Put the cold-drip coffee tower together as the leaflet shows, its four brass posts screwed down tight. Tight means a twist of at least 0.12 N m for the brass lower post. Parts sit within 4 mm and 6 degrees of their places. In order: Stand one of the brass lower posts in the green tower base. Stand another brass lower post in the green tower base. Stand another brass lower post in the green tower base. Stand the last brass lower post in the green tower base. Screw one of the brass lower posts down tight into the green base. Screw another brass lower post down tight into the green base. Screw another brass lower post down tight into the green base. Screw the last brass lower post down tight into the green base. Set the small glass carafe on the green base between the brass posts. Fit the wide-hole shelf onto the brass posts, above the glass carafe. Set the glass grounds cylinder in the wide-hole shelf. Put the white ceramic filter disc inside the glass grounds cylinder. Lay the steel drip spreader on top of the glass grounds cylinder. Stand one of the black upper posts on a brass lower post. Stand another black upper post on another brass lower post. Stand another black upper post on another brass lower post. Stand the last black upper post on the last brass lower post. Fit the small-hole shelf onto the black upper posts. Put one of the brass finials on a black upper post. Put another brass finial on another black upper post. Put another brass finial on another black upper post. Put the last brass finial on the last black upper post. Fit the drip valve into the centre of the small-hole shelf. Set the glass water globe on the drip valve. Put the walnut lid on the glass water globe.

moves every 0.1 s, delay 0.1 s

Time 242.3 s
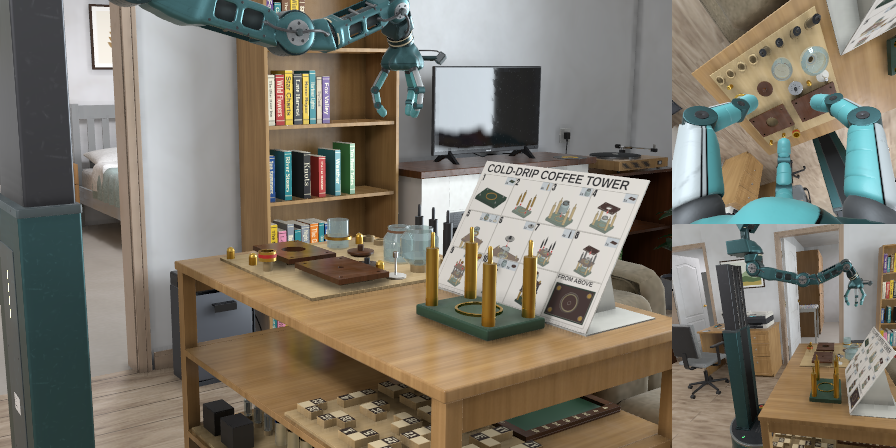C511 R537524739500600500456500410070t500457653i538522653m463522652e474482692

hold
hold
hold
R500501500
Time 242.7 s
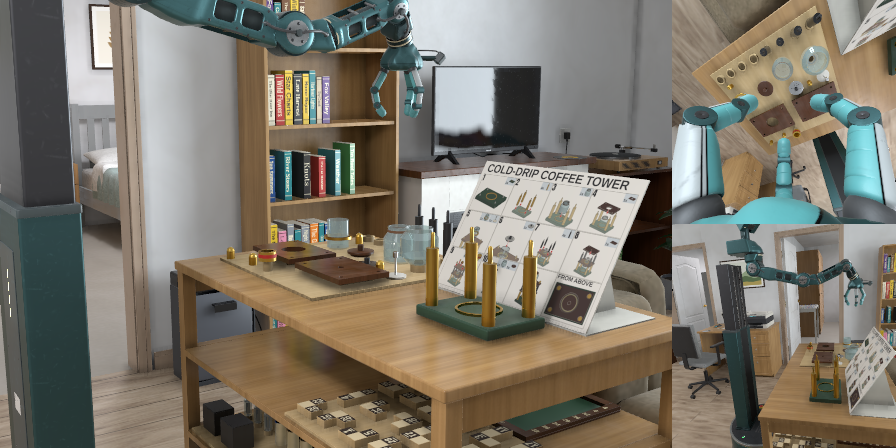C511 R537524740500600500456500410070t500457653i538522653m463522652e474482692

R500504500e500504500
R500509500e500509500
R500514500e500515500
R500518500e500519500
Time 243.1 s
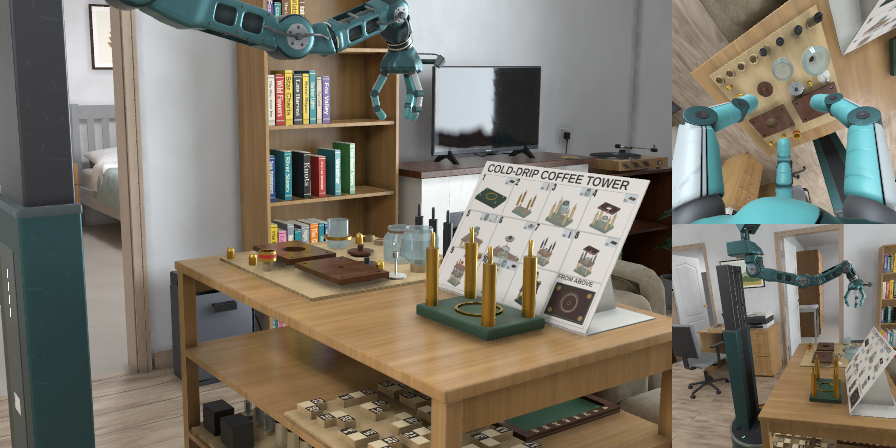C511 R536527740500600500456500410070t500457653i538522653m463522652e474485692

R500523500e500522500
R500527500e499524500
R500526500e500524499
R500524500e500524500
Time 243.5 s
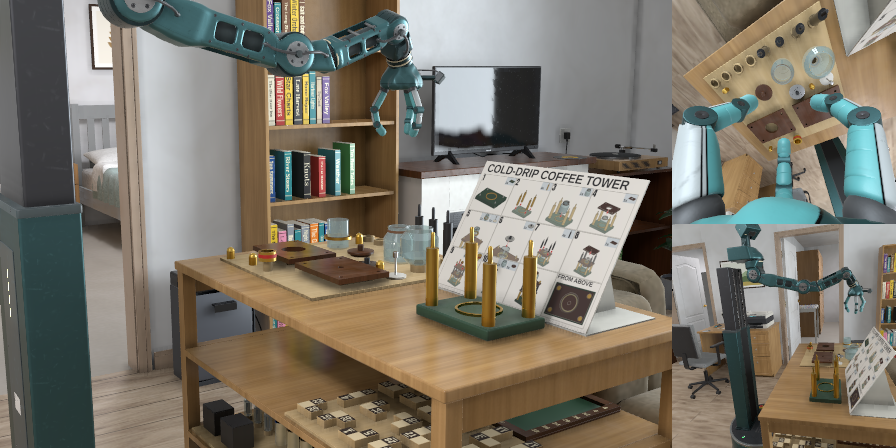C511 R537538740500600500456499410070t500457653i538522653m463522652e473495692

R500524500e500524500
R500524499e500524500
R500523499e500523500
R500521500e500521500
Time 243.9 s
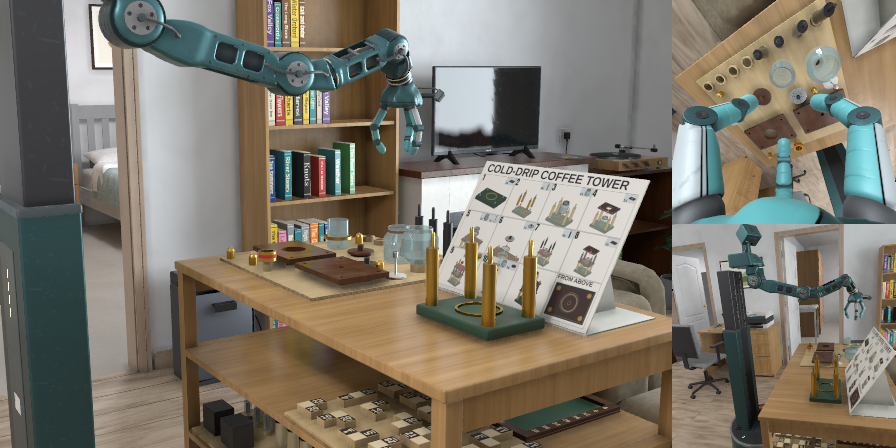C511 R537547740500600500456499410070t500457653i538522653m463522652e473505692

R500520500e500520500
R500519500e500520500
R500521500e500521500
R500521501e500521500
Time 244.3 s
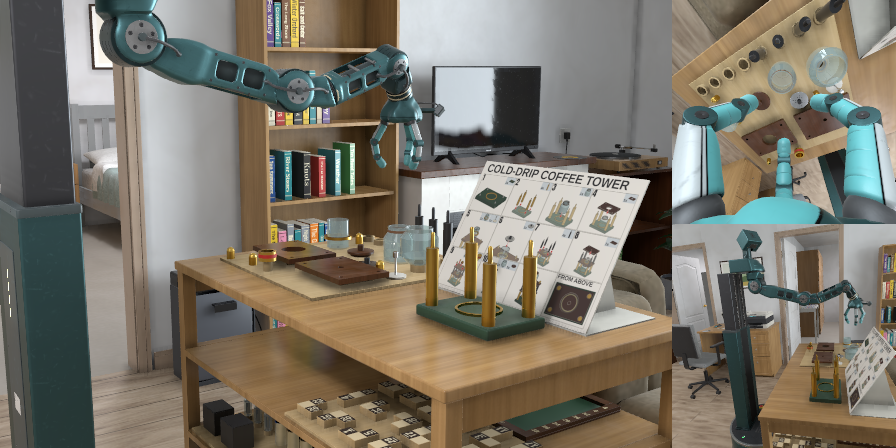C511 R537556740500600500456500410070t500457653i538522653m463522652e473513692

R500522501e500522500
R500523501e500524500
R499523500e500524500
R499522500e500523500
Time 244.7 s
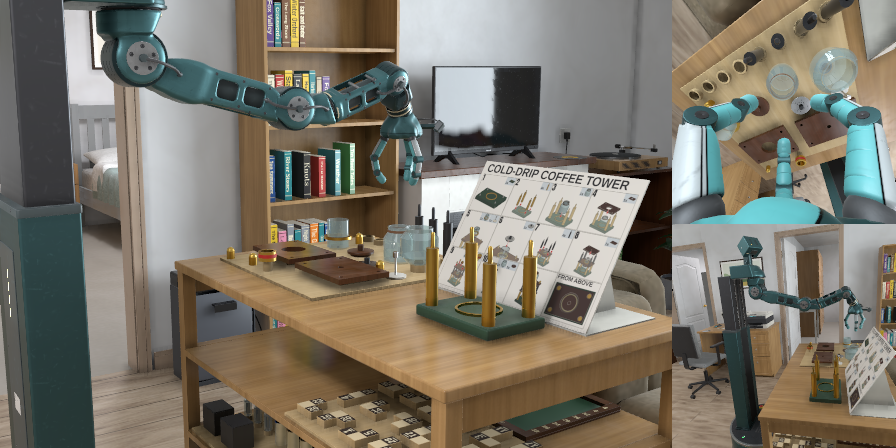C511 R537564740500600500456500410070t500457653i538522653m463522652e473520692

R500522500e500522500
R500523500e500522500
R500521500e500521500
R500520500e500521500
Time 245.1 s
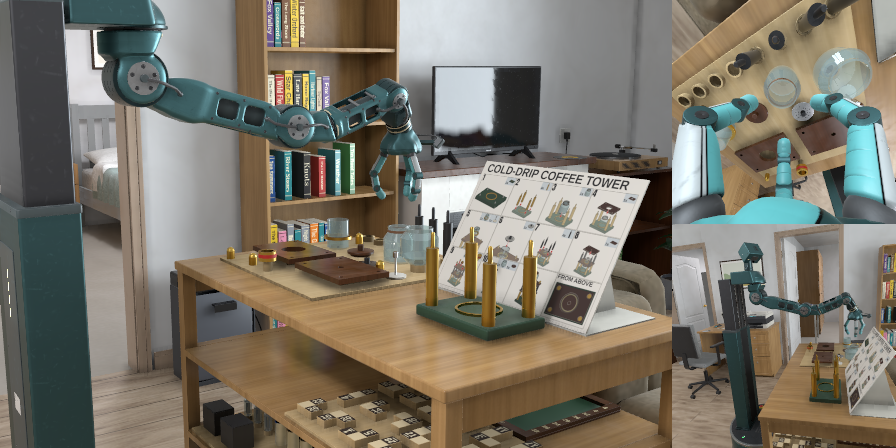C511 R536574740500600500456499410070t500457653i538522653m463522652e473530692

R500521500e500522500
R500519500e500521500
R500515500e501519500
R500510500e501513500
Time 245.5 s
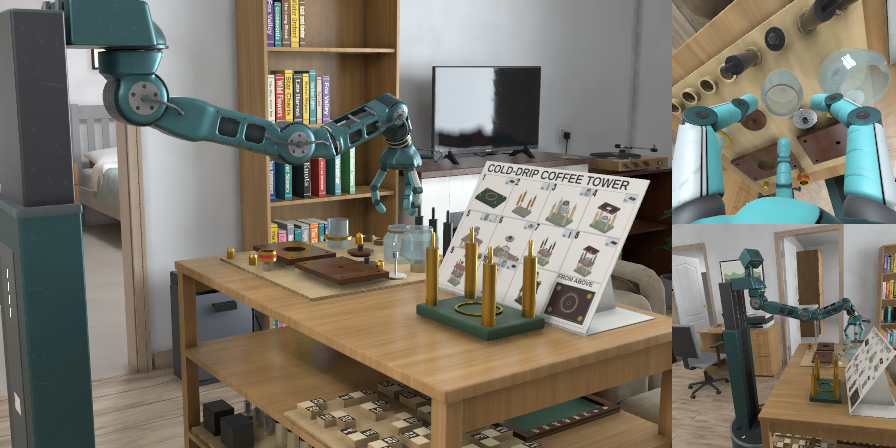C511 R536582740500600500456499410070t500457653i538522653m463522652e473539692

R500505500
hold
hold
hold
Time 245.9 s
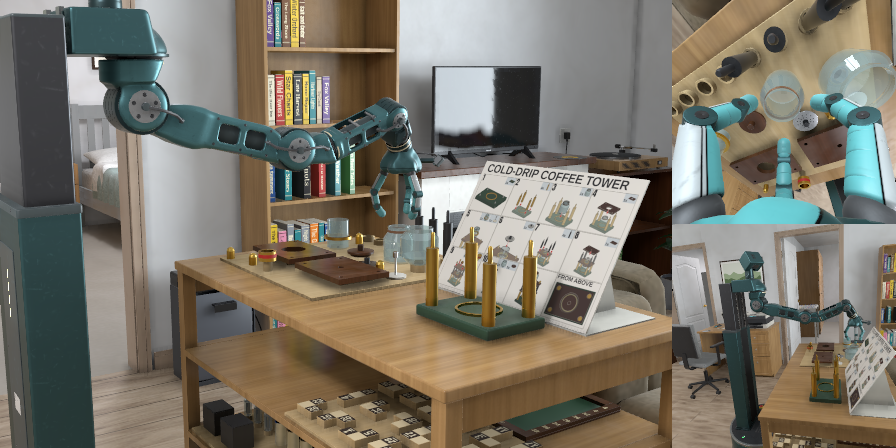C511 R536583740500600500456500410070t500457653i538522653m463522652e474542692

hold
R500501500
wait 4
R500502501
R499505502
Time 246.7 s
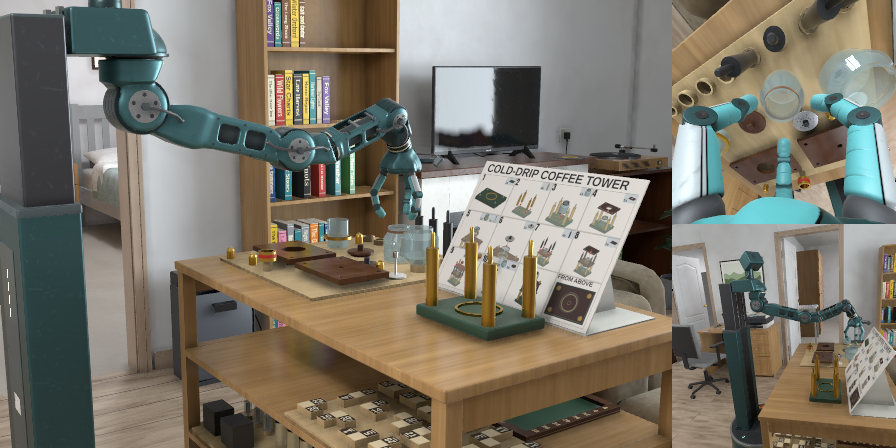C511 R536584740500600500456500410070t500457653i538522653m463522652e474542692

R499511502500499500500
R499516501
R499519501
R499520500t500503500i497498500m502499500
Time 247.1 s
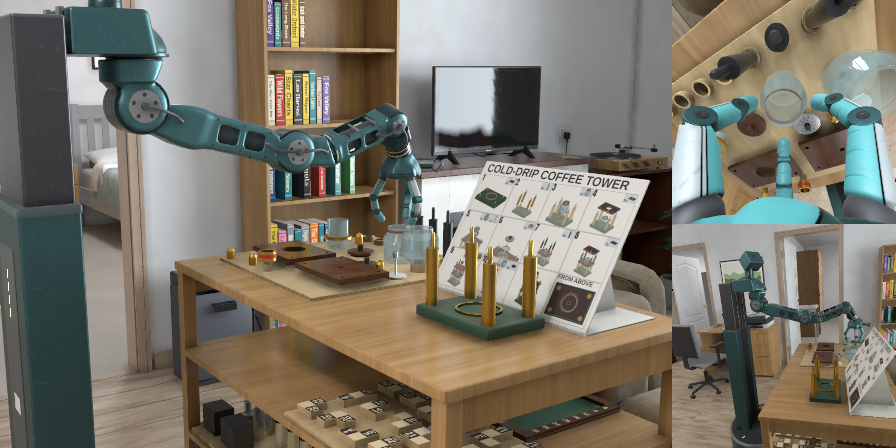C511 R536589741500600499457499410070t500457653i538522653m463522652e473544692

R500514500t500509500i492496500m507496500
R501507500t500512500i489494500m510494500
R500502500t500512500i489494500m510494500
Rt500506500i495497500m504498500
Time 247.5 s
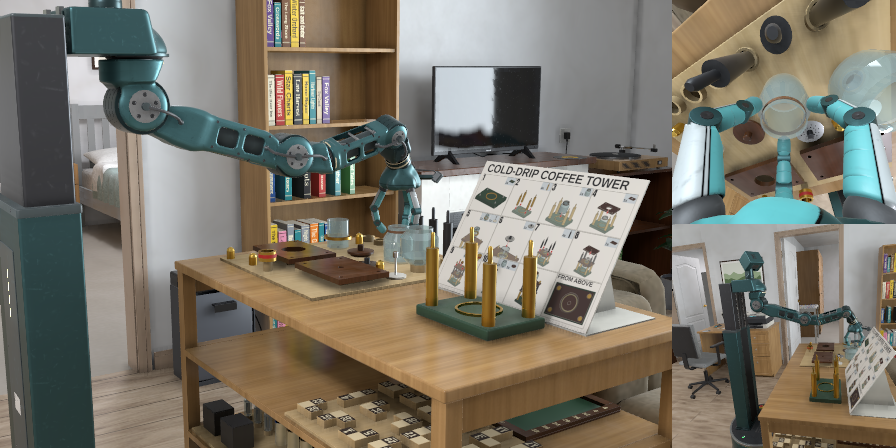C511 R536594741500600500457499410053t500466653i530517653m469518652e472545692

Rt500504499i495497498m504498499
Rt500512495i484491493m515491494
Rt500521491i475485487m525486488
Rt500523490i472484485m528484486
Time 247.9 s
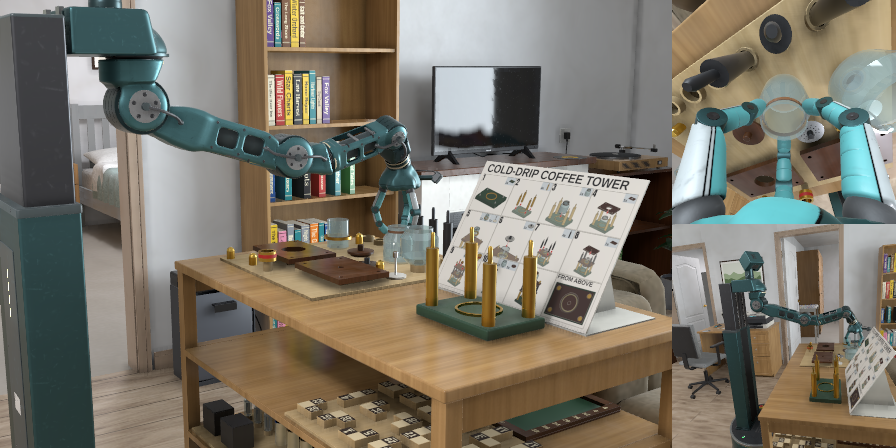C511 R536594741500600500457499410048t500469652i528516652m471516652e472546692

Ri473484486
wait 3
R501499500
hold
hold
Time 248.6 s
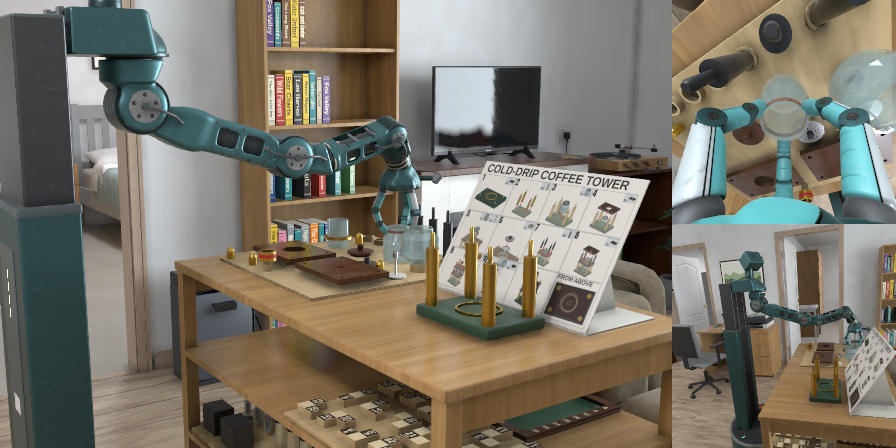C511 R536594741500600499457499410047t500469652i528516652m472516652e472545692

hold
R500492500
R500484500
R500470500
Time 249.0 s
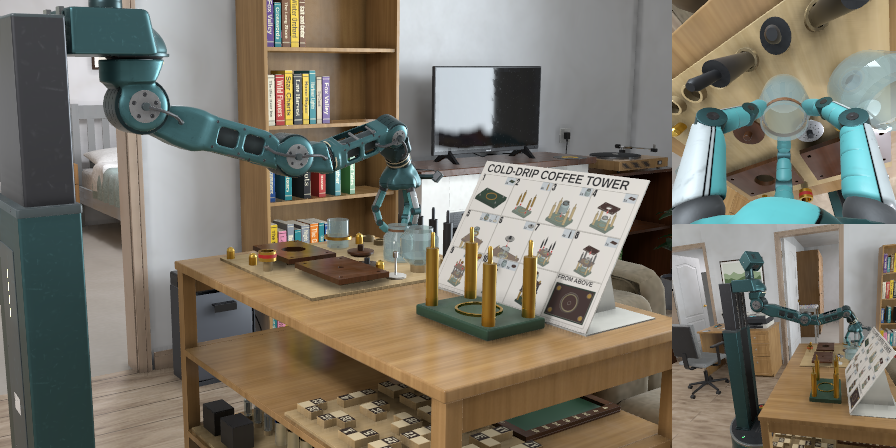C511 R536591741500600500457499410047t500469652i528516652m472516652e473544692

R500458499
R503448495501501500500
R508446488500503500500
R515447476500506500500
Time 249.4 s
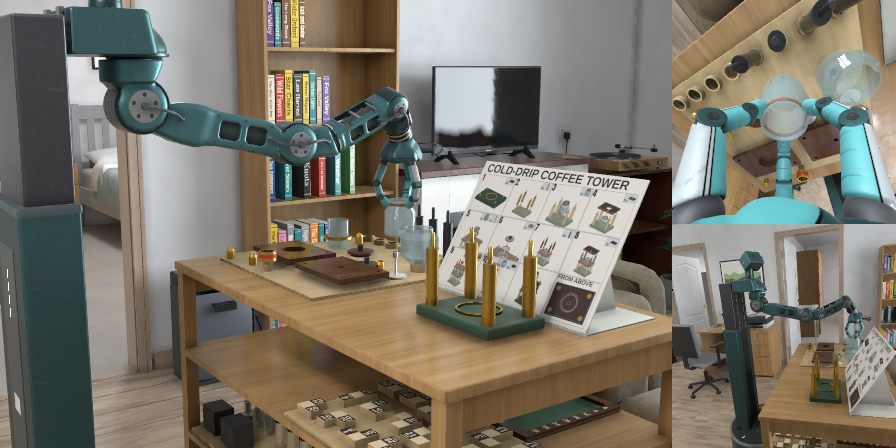C511 R537575739500600500456500410047t500469652i528516652m472516652e474539692

R522450465500509500500
R527454455500512500500
R528457450500513500500
R526459447500513500500
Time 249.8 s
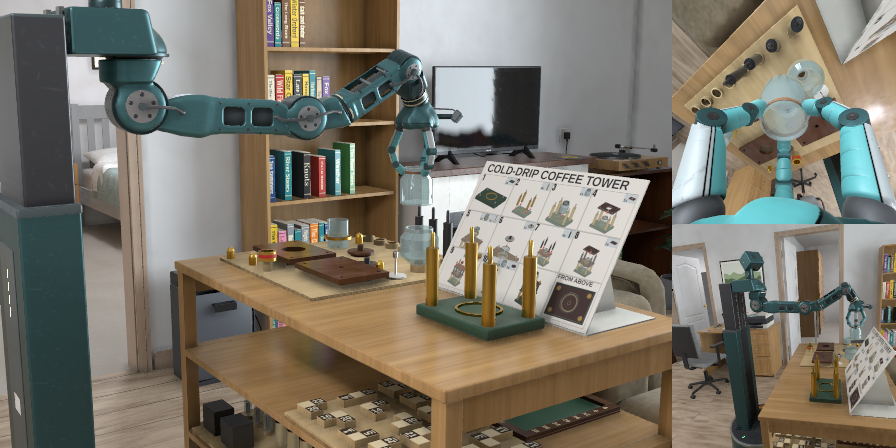C511 R548552722500600500442500418047t500469652i528516652m472516652e482521684

R524460447500513500500
R523465445500513499500
R522472441500514498500
R521486434500515498500
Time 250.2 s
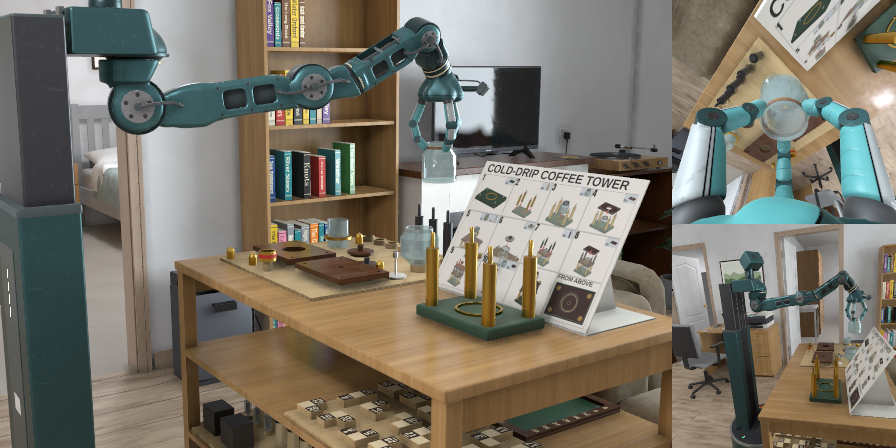C511 R558538698501600501428501431047t500469652i528516652m472516652e485507671

R520497429500516499500
R517507428500516500500
R513510430500516500500
R509513431499515501500
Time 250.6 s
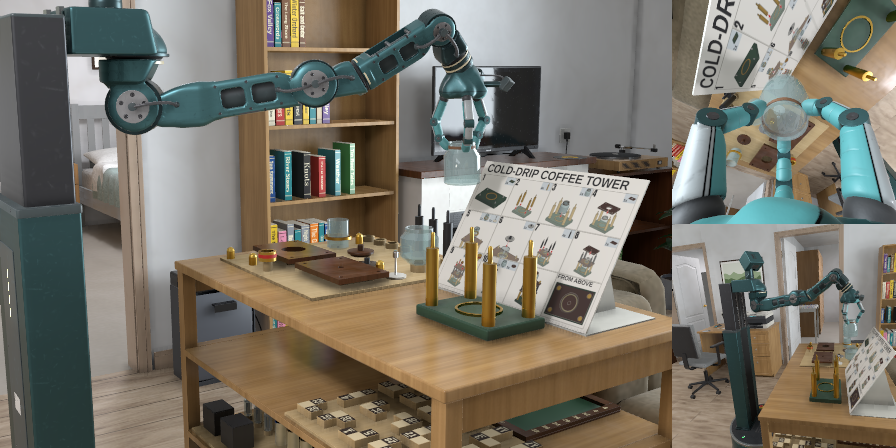C511 R564539673502600501415502447047t500469652i528516652m472516652e487507660

R506513431499515502500
R503513431499515501500
R500516433500515500500
R498525441500513500500
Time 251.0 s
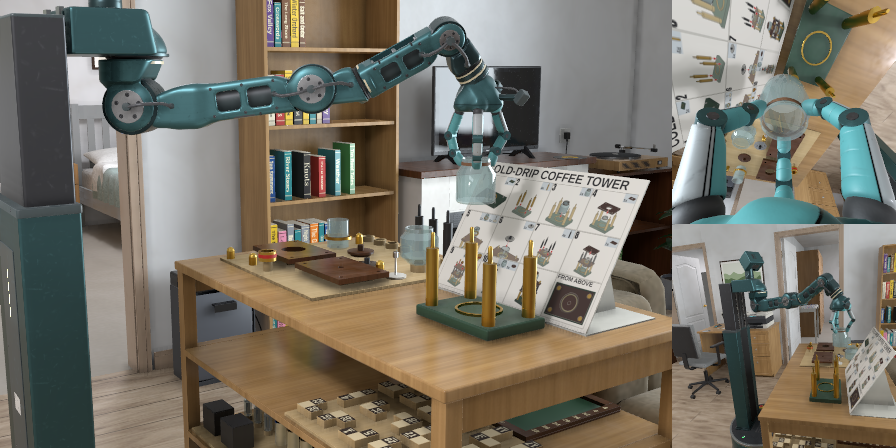C511 R566545644500600500406500466047t500469652i528516652m472516652e488509645

R497535451500511500500
R497549464499508500500
R497558473499506500500
R497561481500504500500
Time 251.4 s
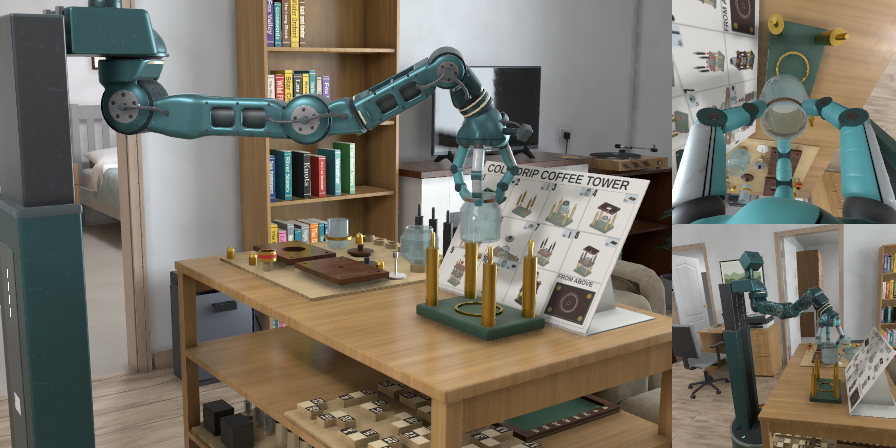C511 R565561625500600500402500481047t500469652i528516652m472516652e487523634

R498555485500503500500
R498541489500502500500
R498525494
R499512497500501499500
